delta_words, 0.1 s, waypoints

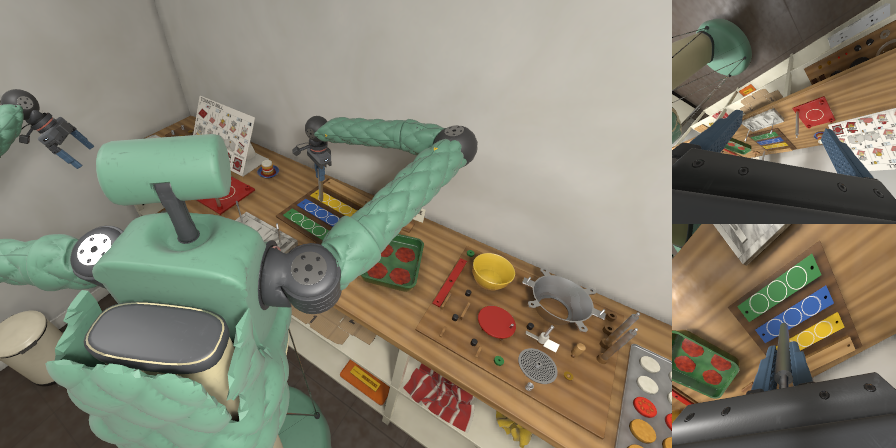R -72 850 1139, 1 100 -1, -51 1 86, 17. L -874 675 1037, 42 90 6, -16 0 99, 110. Base. Camera 1098, -1 70 71, 100 1 0

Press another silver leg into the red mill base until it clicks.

R left 91 down 7 away 52 tipaway 0 close 17 L right 0 tipaway 0 B500500500
